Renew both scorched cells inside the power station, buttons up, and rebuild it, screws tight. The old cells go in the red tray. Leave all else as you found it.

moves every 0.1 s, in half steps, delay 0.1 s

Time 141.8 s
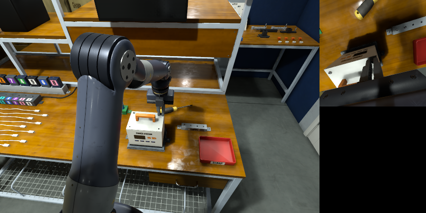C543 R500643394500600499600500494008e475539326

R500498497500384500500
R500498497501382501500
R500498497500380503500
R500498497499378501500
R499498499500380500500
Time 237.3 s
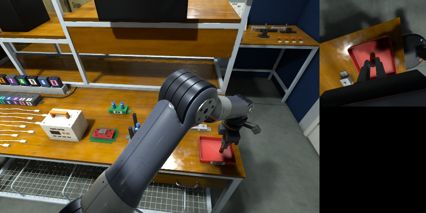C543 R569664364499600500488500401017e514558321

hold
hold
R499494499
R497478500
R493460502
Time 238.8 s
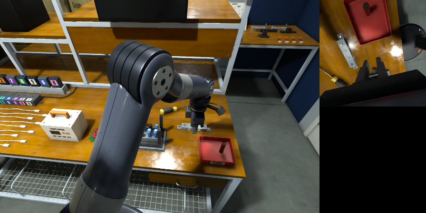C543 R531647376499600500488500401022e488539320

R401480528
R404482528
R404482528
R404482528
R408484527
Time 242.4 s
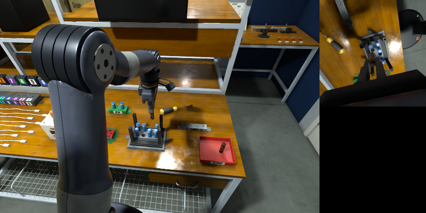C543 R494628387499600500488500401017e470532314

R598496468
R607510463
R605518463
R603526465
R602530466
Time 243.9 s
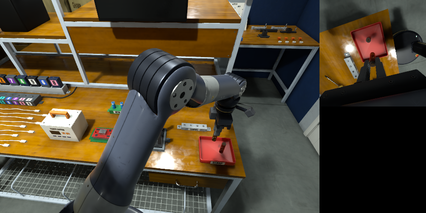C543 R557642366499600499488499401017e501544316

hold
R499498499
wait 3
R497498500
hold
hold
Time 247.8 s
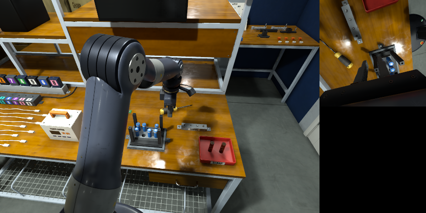C543 R508640394499600500488500401028e479540326

R407498553
R405500554
R403502552
R405506554
R409514552
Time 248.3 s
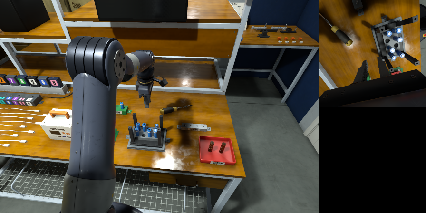C543 R479640410499600499488499401028e466545336

R409520552
R410526550
R410530550
R410530550
R410528550
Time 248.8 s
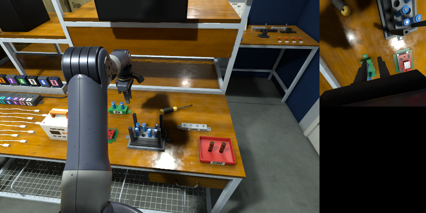C543 R453647425499600499488499401028e455557348

R411528549
R421526544
R442520534
R464510518
R486504506
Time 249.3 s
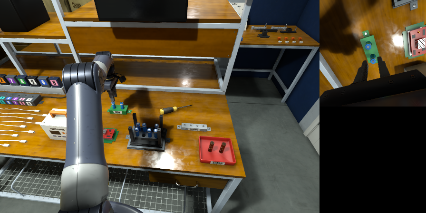C543 R433654437499600499488499401028e445571357

hold
hold
hold
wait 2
R506496497
hold
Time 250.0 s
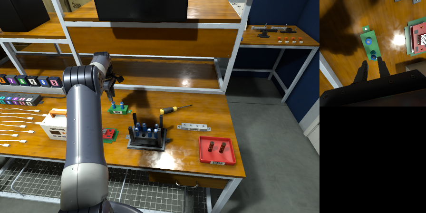C543 R432654437499600500488499401028e445572357

R504498498
hold
hold
R498510496
R498524496
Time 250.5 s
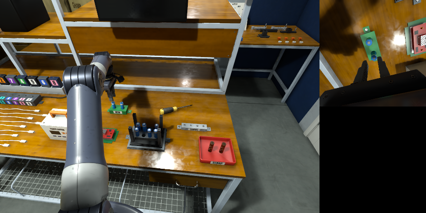C543 R432654437499600500488500401028e445572357

R498532496
R498532496
R498528496
R500520497
R503510497
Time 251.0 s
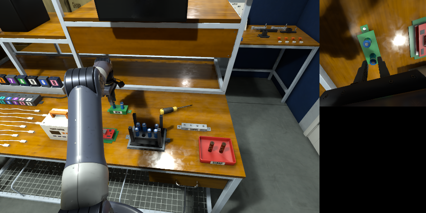C543 R432662437499600500488499401028e445575358

hold
hold
hold
R501498499500500500472
hold
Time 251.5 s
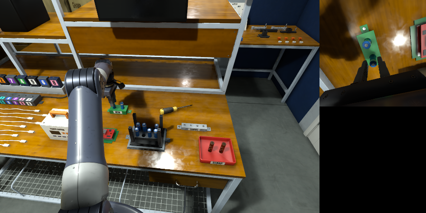C543 R432663437499600500488499401026e445575358

hold
hold
R501496499
R501482499
R503464497
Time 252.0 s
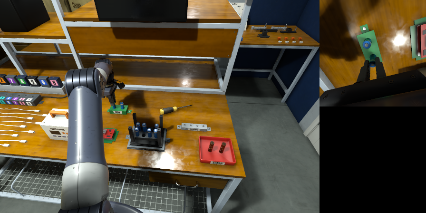C543 R432662437499600499488499401017e445574358

R501440496
R504420496
R511412485
R523418472
R542432452
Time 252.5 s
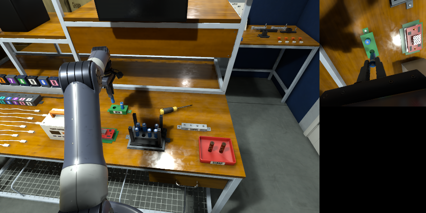C543 R434643434499600500488500401017e447563352

R557448435
R563456425
R566460422
R567462421
R567466421
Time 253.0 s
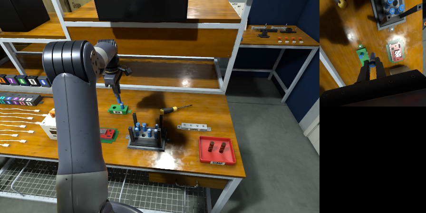C543 R449632417499600500488500401017e453547339

R566472419
R567480418
R570488418
R569496419
R563506425
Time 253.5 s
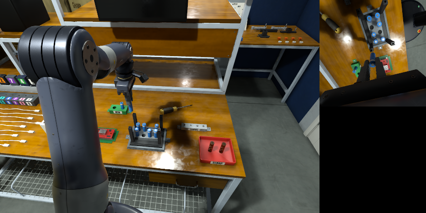C543 R469627393499600500488500401017e462532317

R555516434
R540540450
R526562469
R512578484
R504576496
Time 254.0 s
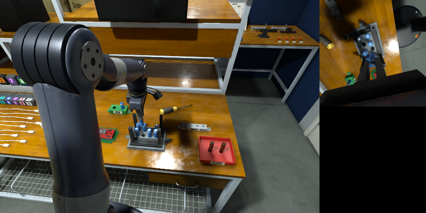C543 R479640382499600499488499401017e465531315

R500562500
R500544500
R500522497
hold
hold
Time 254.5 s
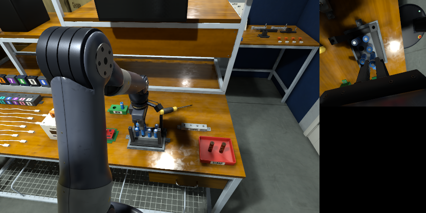C543 R479650382499600499488499401017e467534321

hold
hold
hold
R500500500
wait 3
R500506497
R500514497
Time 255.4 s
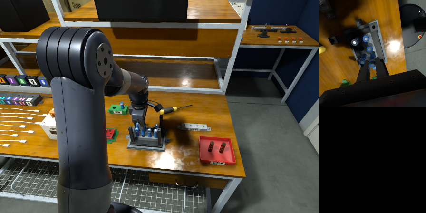C543 R479650382499600500488500401017e467534321

R500518500
R500518500
R500516497
R500516497
R501516499
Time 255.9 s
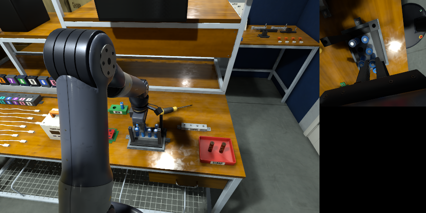C543 R478656382499600500488500401017e467536324

R501516499
R501510499
hold
hold
R501500499500500500510
R501500499500500500505
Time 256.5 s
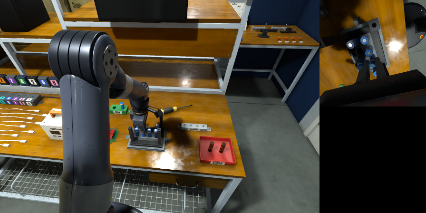C543 R479658382499600500488499401017e468537326

hold
hold
R499488499
R499470499
R500446500
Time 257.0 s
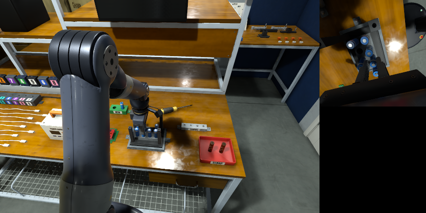C543 R478656382499600499488499401022e467536324

R499428501
R491426513
R480444531
R468466549
R458486567
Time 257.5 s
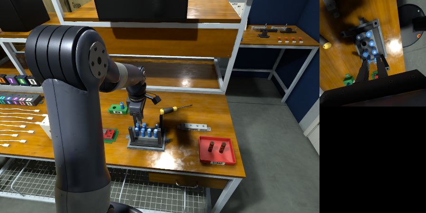C543 R475640387499600500488500401022e464533319

R448496580
R446500586
R445506583
R445514583
R447524581
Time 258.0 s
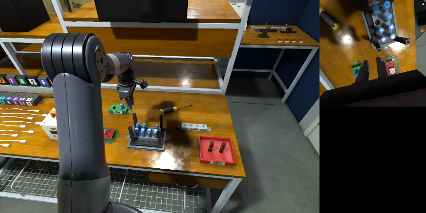C543 R461640409499600499488499401022e459544336

R449536579
R452542576
R453544571
R460538561
R472528545
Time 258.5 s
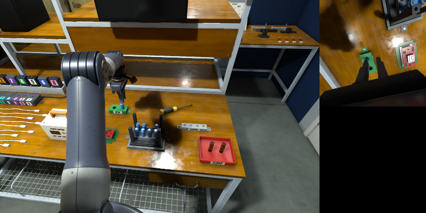C543 R448650428499600499488499401022e453559350

R484516526
R493506510
hold
hold
hold
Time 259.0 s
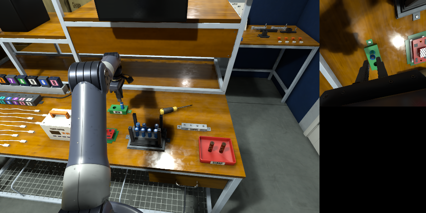C543 R444654435499600499488499401022e451568355

hold
R503510497500500500506
R501524499
R501532499
R501532499
R503528497
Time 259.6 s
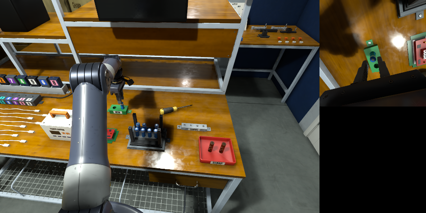C543 R444659435499600499488499401028e451570356

R501520499
R500510497
hold
hold
hold
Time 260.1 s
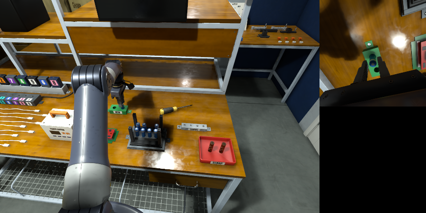C543 R444663435499600499488499401028e451572357

R501498499500500500472
hold
hold
hold
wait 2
R503490497
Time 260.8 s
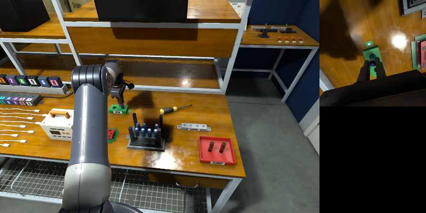C543 R444663435499600499488499401017e451572357

R503474497
R501450499
R501426499
R508412491
R520408478
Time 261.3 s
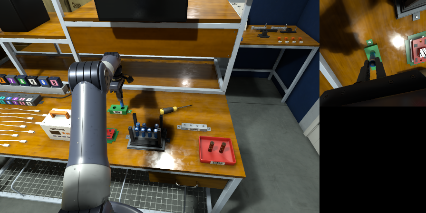C543 R444649435499600499488499401017e451565354

R537416460
R553432443
R562442429500500500500
R565450427
R569458425
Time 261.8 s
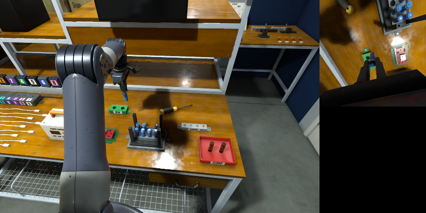C543 R458631420499600500488500401017e458547339

R570470423
R574480419
R574490416
R570500421
R565508427
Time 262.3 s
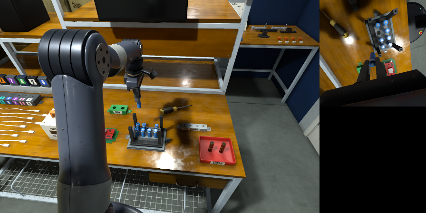C543 R476627401499600500488500401017e464536325

R556526440
R537550460
R520570478
R508580491
R501572496
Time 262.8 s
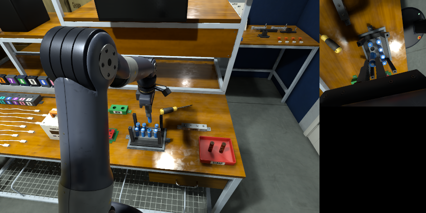C543 R487641389499600499488499401017e469535322

R500558497
R499536499
hold
hold
R501498499
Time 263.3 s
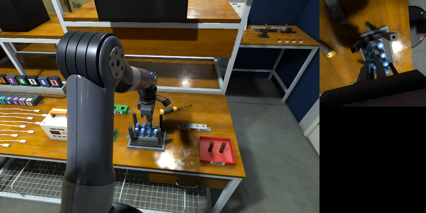C543 R487650389499600499488499401017e470538326

hold
R501502499
R501510499
R500516497
R500516497
R500516497
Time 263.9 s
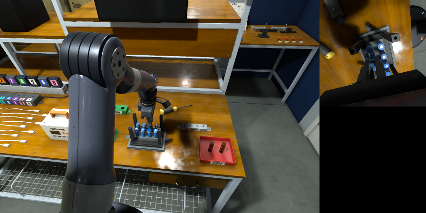C543 R487653389499600499488499401017e471539327

R501516499
R501516499
R500516497
R499512499
hold
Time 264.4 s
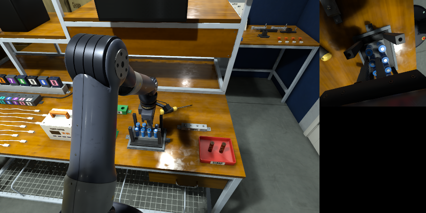C543 R487658389499600499488499401017e472541330

R501500499
hold
hold
R500500497500500500510
R500500497500500500505
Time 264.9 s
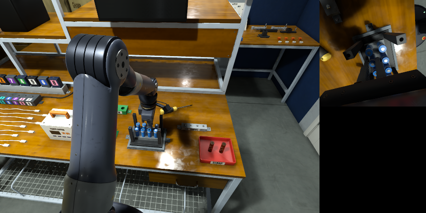C543 R487658389499600499488499401019e472541330

hold
hold
R500488500
R500472500
R500450497
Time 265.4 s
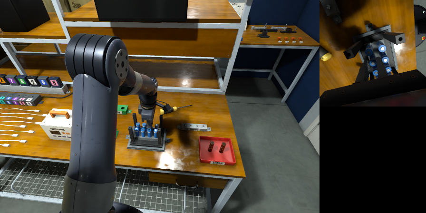C543 R487655389499600499488499401022e471540328

R498428496
R497424494
R495440493
R494462495
hold
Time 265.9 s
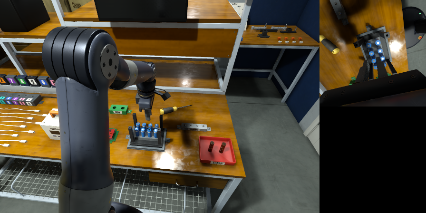C543 R486639388499600500488499401022e469534320

hold
R501500499
hold
R490500499500500500540
R470500500500500500540
R443498502500500500540
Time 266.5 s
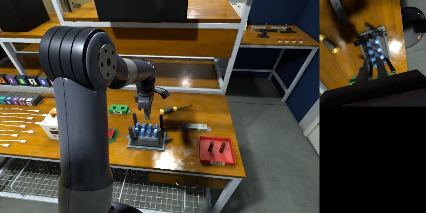C543 R484639388499600499488499401027e467534320

R418498503500500500540
R403502505500500500540
R398506507501500501540
R400518506501500501540
R408536505500500500540
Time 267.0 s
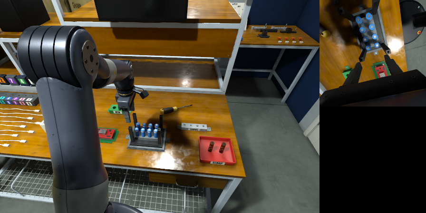C543 R460640390499600500488500401072e458534321

R414552505500500500533
R417558505
R420558505
R420558505
R428554504
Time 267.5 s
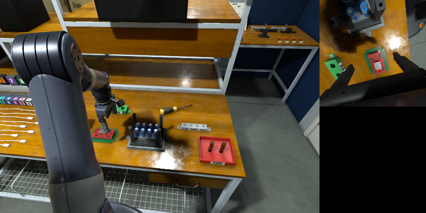C543 R436655392500600500488499401110e446541331

R448538504
R469522501
R489508498
hold
hold
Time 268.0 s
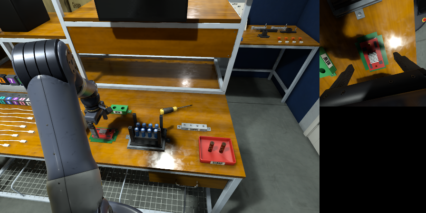C543 R425663392499600500488500401110e442545334

R501498499
R501508499
R501528499
R500546497
R500558497
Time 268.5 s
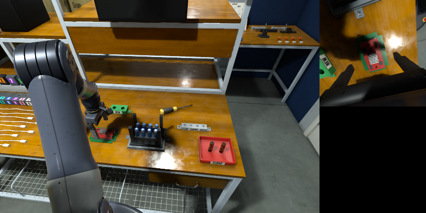C543 R425667392499600500488500401110e441547337

R501554499
R501536499
R501516499
hold
hold
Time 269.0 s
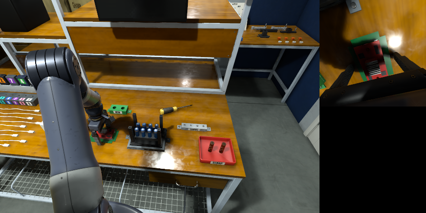C543 R425677392499600500488500401110e440552342

R501498499500500500460
R501498499500500500460
R501498499500500500460
R501498499500500500460
R501498499500500500490
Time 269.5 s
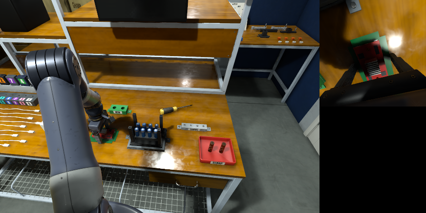C543 R425677392499600500488500401092e440552342

R501498499500500500490
R503496497500500500490
R504478498
R507454498
R518426495
R532408494
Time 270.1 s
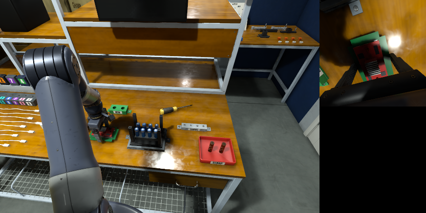C543 R426673392499600500488500401091e441549339

R542400493
R548404492
R553406492
R562412492500498500500
R575436490
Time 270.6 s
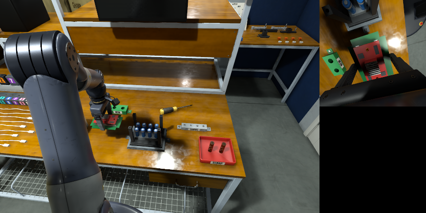C543 R439645391499600500488500401091e451535322

R590460488500500500500
R600482486
R606494486
R606500486
R601500487
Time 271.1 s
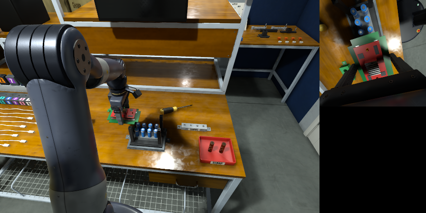C543 R465638388499600500488500401091e462532317

R586508489
R566518490
R541524494
R517522496
R504514498
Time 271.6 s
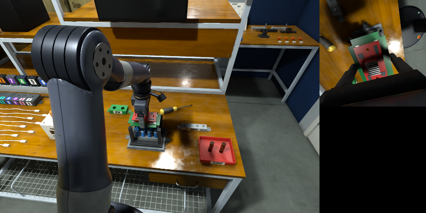C543 R483642386499600500488500401091e468533319

hold
hold
R499498499
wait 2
R500502497
R500506497
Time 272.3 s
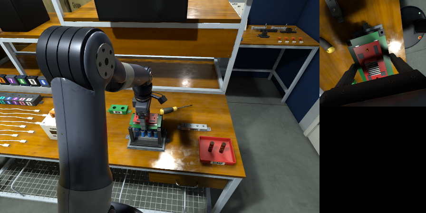C543 R483643386499600500488500401091e468534320

R500508500
R500508500
hold
hold
hold
